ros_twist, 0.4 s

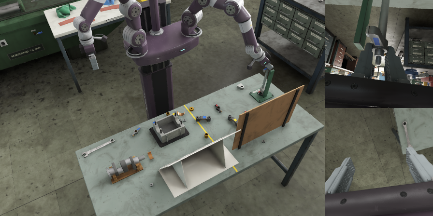R 112 -455 502, 0 0 -100, 99 -14 0, 94. L 415 542 254, 13 64 -76, -98 20 0, 25. Base. Camera 1342 -598 1364, -63 26 -73, 45 89 -7

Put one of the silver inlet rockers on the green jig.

right_twist: {linear: {x: 0.000, y: 0.001, z: 0.000}, angular: {x: 0.00, y: 0.00, z: 0.00}}
right_gripper: {position: 0.094}
left_twist: {linear: {x: 0.000, y: -0.001, z: -0.156}, angular: {x: 0.02, y: -0.01, z: 0.00}}
left_gripper: {position: 0.019}
cmd_vel: {linear: {x: 0.000, y: 0.000}, angular: {z: 0.000}}
